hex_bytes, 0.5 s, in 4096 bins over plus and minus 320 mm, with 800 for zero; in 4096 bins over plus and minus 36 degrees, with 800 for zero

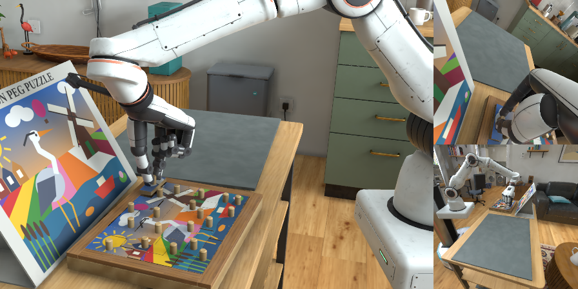R -114 471 1024, -1 100 0, 52 1 85, 0, tips 21 51 177, 23 80 179, 9 62 96, -14 58 85, -30 57 77. Base. Camera 1301, 1 37 93, 100 -3 0

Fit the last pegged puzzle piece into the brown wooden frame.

80080083B800800800FFC800800800800800800800800800800800800800800800800800800
